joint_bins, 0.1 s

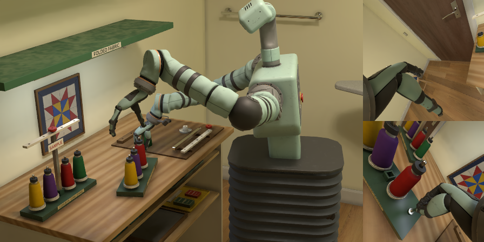R joints 58 34 -53 95 62 -86 71, 542 -58 81, -5 -2 -100, 95 32 -5, 0, tips 13 33 104, 17 41 105, 3 44 105. L joints -9 103 42 104 114 -115 97, 406 522 395, 0 0 -100, -71 -71 0, 81, tips 13 10 103, 18 -89 104, 3 -90 105. Torso joints 245. Base. Camera -64 1917 948, 21 -92 -34, -98 -21 -3

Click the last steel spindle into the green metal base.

128 128 128 128 128 128 128 0 129 129 128 128 127 127 128 129 129 128 128 128 128 128 128 128 255 128 128 128 128 128 128 128 128 128 128 128 128 128
